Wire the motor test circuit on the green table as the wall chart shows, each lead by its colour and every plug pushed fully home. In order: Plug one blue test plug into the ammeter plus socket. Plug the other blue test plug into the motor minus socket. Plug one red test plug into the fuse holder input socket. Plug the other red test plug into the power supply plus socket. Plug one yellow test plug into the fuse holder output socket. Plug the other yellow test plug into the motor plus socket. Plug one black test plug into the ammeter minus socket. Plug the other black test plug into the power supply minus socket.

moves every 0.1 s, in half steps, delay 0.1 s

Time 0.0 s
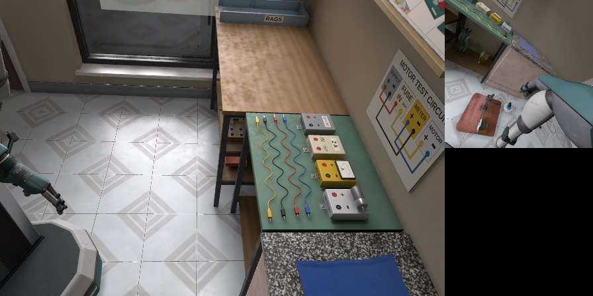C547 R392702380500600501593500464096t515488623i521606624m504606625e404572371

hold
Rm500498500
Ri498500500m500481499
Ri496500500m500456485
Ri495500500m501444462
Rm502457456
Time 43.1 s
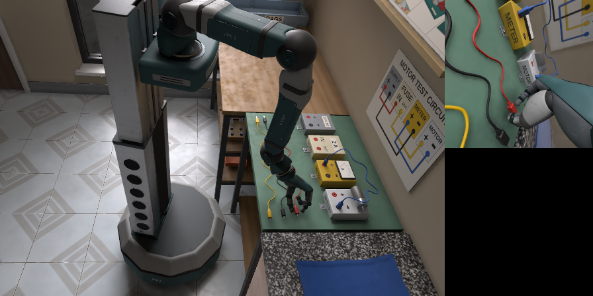C547 R585737405502587450600500503009t515530625i515564626m506543574e553601428

Rt500505500i501494500
Rt500505500i500494500
Rt500502499i500498499
Rt501512495i502488495m500500498
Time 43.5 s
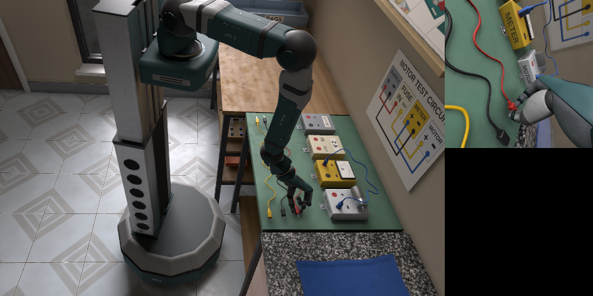C547 R585737405502587450600500503002t515534625i516559626m506543574e553601428

Rt502523490i504477489m500500497
Rt503531486i505471486
Rt503529487m500500497
Rt505528487m501500497
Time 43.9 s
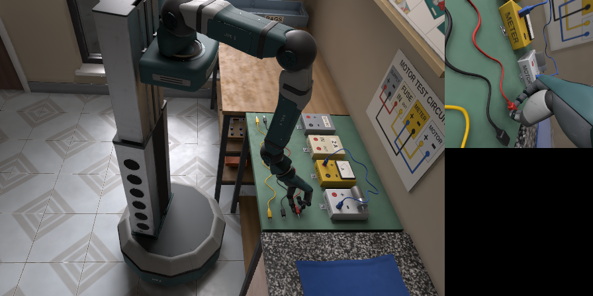C547 R585737405502587450600500503000t514536624i519558625m506543572e553601428

Ri504472485m501500497
Rt507528487m500500497
hold
R500484502504504497500i505472486m500500497
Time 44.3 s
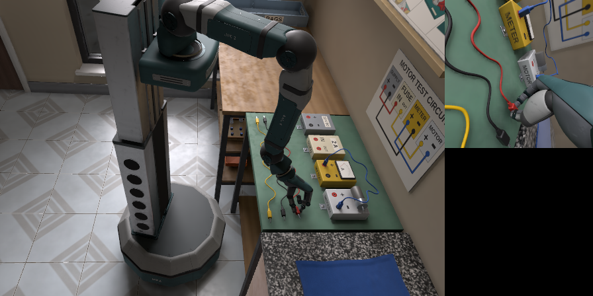C547 R585737405502587450600500503000t513537624i516558625m507543568e553601428

R501460506507510493500
R505436517514516486500
R508424535523522478500t507528487m500500497
R511426555532528471500
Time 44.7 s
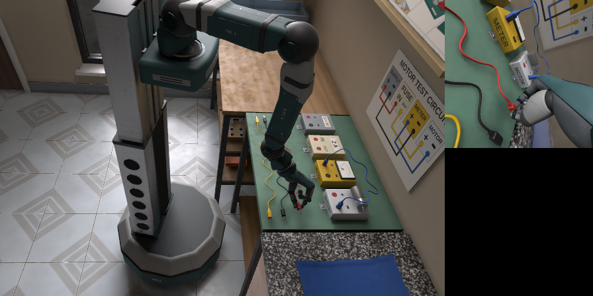C547 R585727408504590457600492494000t514536624i516557625m507544566e553591430

R513436569537530468500
R516448576539528467500m500501499
R517458582541526467500
R518468586543524467500
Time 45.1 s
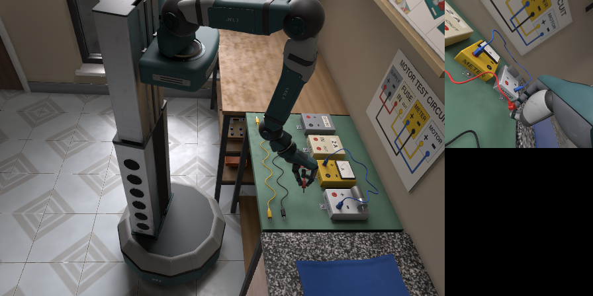C547 R589715423519596479592475470000t515536624i516557625m507544563e555582438

R518474586545522467500
R518480586548520468500
R518486586550520470500
R518492586550518472500
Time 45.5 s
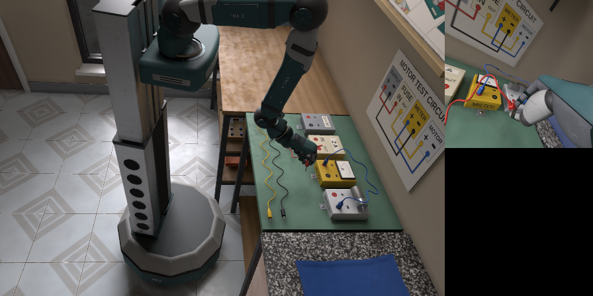C547 R592710439537593503581470449000t516536624i516557625m507545563e558583445

R517498584551516474500
R517504584553514475500
R519510582555512477500
R520516576553512479500
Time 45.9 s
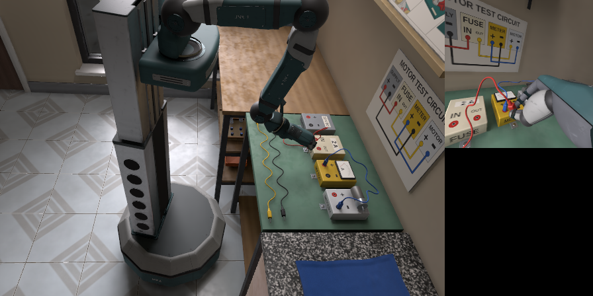C547 R596709457555578529569478431000t516536624i516557625m507545563e562589455

R522522565550510482500
R522526549543508487500
R521530531533508491500
R517524516521506493500
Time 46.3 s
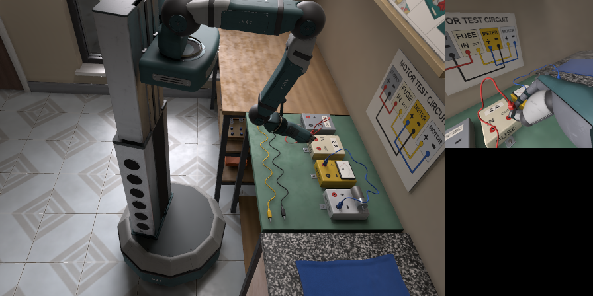C547 R601712471566557549561496421000t516536624i516557625m507545563e565599465

hold
hold
hold
R500500500
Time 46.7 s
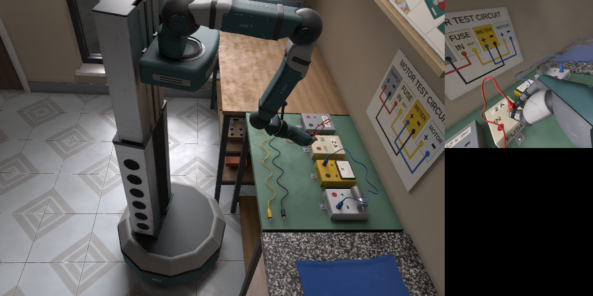C547 R603715473569550552559502419000t516536624i516557625m507545563e566604467

hold
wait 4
R515500518500496500500
R532502537500490500500
R544512548500488500500
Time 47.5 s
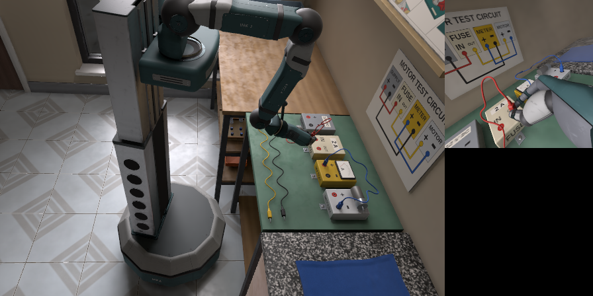C547 R605715475568550553561502421000t516536624i516557625m507545563e566604469

R542522546500490500500
R530528534500492502500
R515528520
R506518509500498500500
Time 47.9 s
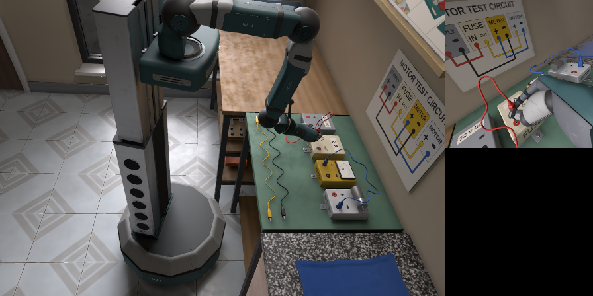C547 R612719483565550558566502425000t516536624i516557625m507545563e566607474

R500508502
hold
hold
hold
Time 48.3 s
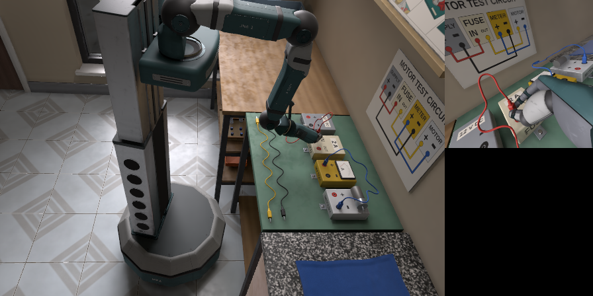C547 R613721484564550558566502425000t516536624i516557625m507545563e566609474

R502502500
R502504500
R500506498
R500506498
R500506500
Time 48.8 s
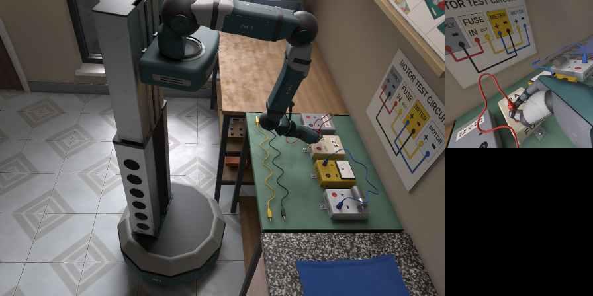C547 R613722484564550558566502425000t516536624i516557625m507545563e566610474

R500508500
hold
hold
hold
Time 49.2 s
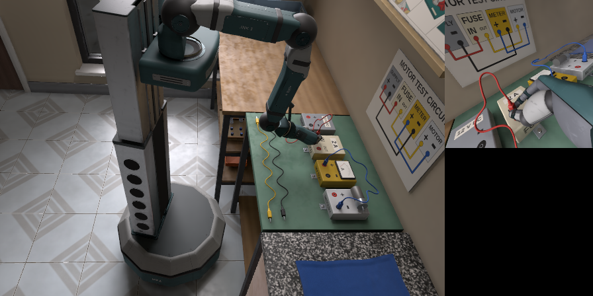C547 R613724484564550558566502425000t516536624i516557625m507545563e566611474

R500506500
R500512500
R498516500
R498518500
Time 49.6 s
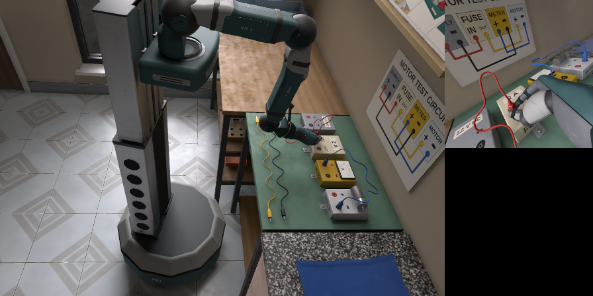C547 R613725484564550558566502425000t516536624i517558625m507545563e566613474

R498518500
R498520500
R498522500
R498524500
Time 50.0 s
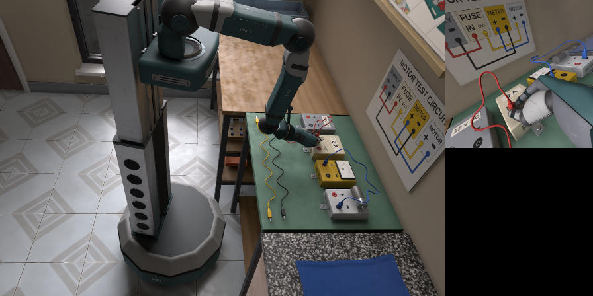C547 R613727484565549558566502425000t518536624i517558625m507545563e565615474

R498518500
hold
R500506502t500528487
R500500502
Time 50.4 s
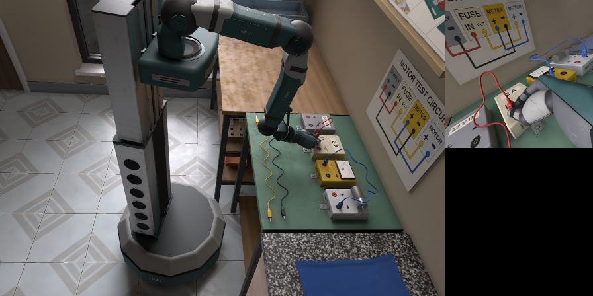C547 R613728484565549558566501425000t520536624i517558625m507545563e565617474

R500500502
R500500500
hold
hold
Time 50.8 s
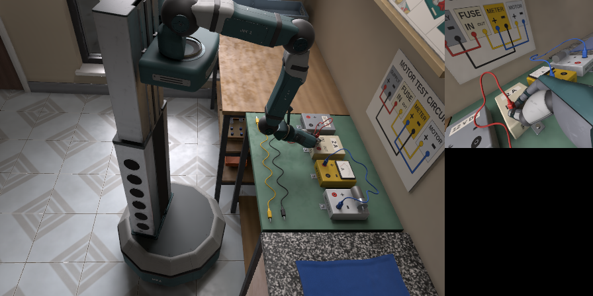C547 R613728484564550558566502425000t518536624i516558625m507545563e565616474

Rt500515495i502485494
R498502500t501500500i500499500
R498500498t500498500i500502500
R495498497t500496500i500504500
R484490490500502500500t499492500i500508500m500500502
R471476480498504502500t498491500i499509500m500497504
R451460471495504505500t498494500i499505500m500499507
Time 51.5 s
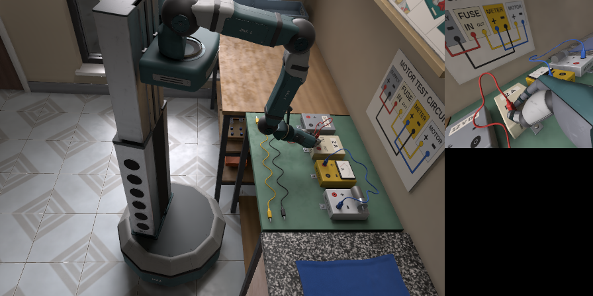C547 R612727483565550558566502425007t518532624i516562625m507545563e565615474

R433450470491504507500t498498500m500500506
R414446483484496515500m500500506
R407446502477488522500m500500502
R422458533472476525500m500500502
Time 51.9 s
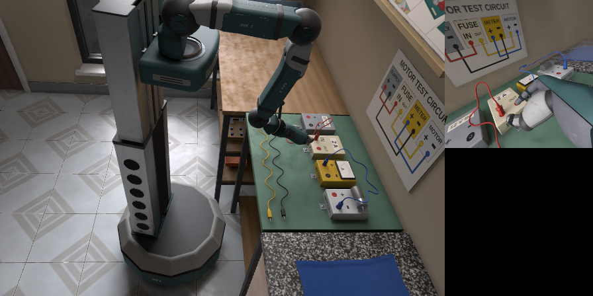C547 R599718478562558553565501424015t516526624i515568626m507543571e566603470

R445476559470464525500m499500502
R464492581469456521500
R476502589471454519500m500501502
R482510592472452517500m500501501
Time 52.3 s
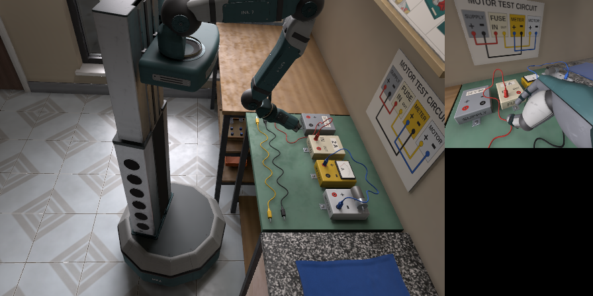C547 R585713487539578550580498440014t516526624i515568626m506543573e564590477

R486518591472452515500
R485532585476454512500
R486542577480460511500
R489544558485470508500
